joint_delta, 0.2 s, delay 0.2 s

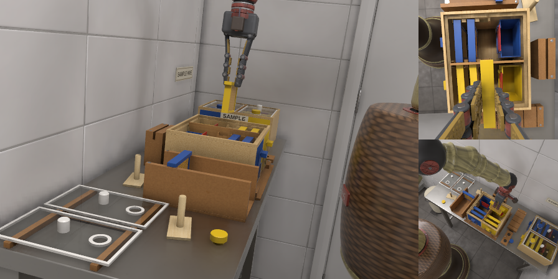R joints 39 18 27 91 7 48 -127, 486 -331 253, 1 11 -99, 99 -11 0, 19. Torso joints 388. Base. Camera 384 802 349, 13 -96 -24, -98 -15 11

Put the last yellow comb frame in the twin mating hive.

R514529515489498468485493 B500500500
